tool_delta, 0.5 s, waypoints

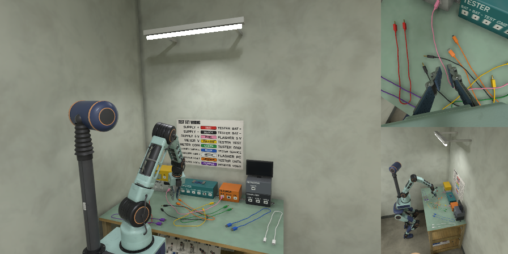R -119 678 1452, -12 94 33, 93 -1 37, 20. Base. Camera 1510, 0 15 99, 100 3 0

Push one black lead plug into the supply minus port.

R506418528510503478500 B500500500
